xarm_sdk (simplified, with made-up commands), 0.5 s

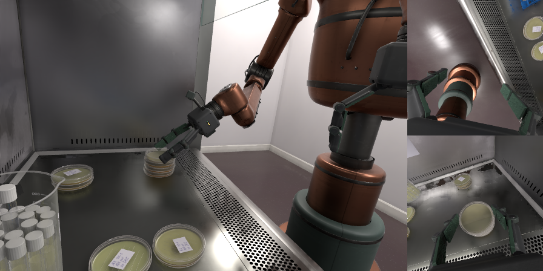R 332 -549 849, 52 -57 -64, -74 -67 0, 91. L 428 -60 973, 0 0 -100, 0 -100 0, 138. Camera 876 -214 1084, -90 -35 -27, -39 92 10
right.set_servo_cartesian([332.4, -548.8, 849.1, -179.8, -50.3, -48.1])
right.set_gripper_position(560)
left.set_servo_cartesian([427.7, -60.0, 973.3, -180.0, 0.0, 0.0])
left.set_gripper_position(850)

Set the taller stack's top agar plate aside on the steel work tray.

right.set_servo_cartesian([319.0, -537.7, 850.5, -179.7, -49.6, -48.6])
right.set_gripper_position(542)
left.set_servo_cartesian([427.6, -60.0, 973.3, -180.0, 0.0, 0.0])
